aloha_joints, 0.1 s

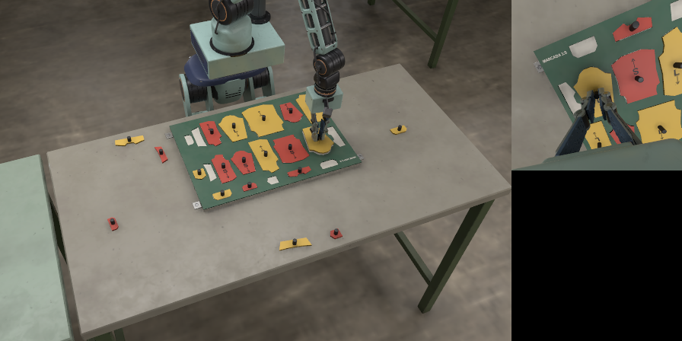R joints -24 30 -2 121 3 29 24, 410 156 37, 0 0 -100, -7 -100 0, 11. Torso joints 397. Base. Camera 1440 -466 1222, -61 24 -76, 35 94 2
[-0.427, 0.520, -0.043, 2.109, 0.044, 0.512, 0.423, 0.08, 0.397, 0.000, 0.000, 0.000]

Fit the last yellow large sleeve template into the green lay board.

[-0.424, 0.530, -0.043, 2.108, 0.045, 0.502, 0.420, 0.00, 0.397, 0.000, 0.000, 0.000]
